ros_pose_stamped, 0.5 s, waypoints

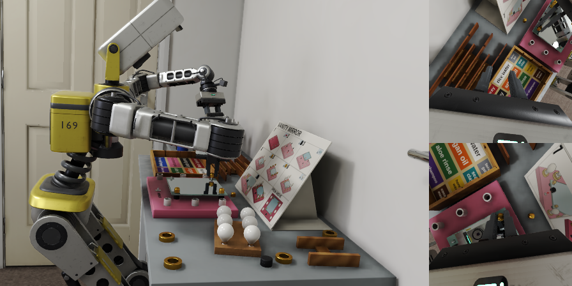R 379 41 74, 12 46 -88, 97 -26 0, 15. L 428 305 210, 18 -44 -88, -93 -37 0, 36. Base. Camera 95 -1303 430, 20 96 -18, 98 -19 8
right_pose: {position: {x: 0.3790, y: 0.0414, z: 0.0740}, orientation: {x: -0.769, y: -0.591, z: -0.193, w: 0.152}}
right_gripper: {position: 0.0149}
left_pose: {position: {x: 0.4281, y: 0.3046, z: 0.2096}, orientation: {x: 0.804, y: -0.542, z: 0.203, w: 0.139}}
left_gripper: {position: 0.0358}
base: {forward: 0.0000, left: 0.0000, turn_left: 0.000}

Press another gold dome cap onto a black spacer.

right_pose: {position: {x: 0.3802, y: 0.0423, z: 0.0566}, orientation: {x: -0.769, y: -0.591, z: -0.194, w: 0.151}}
right_gripper: {position: 0.0002}
base: {forward: -0.0002, left: 0.0000, turn_left: 0.000}
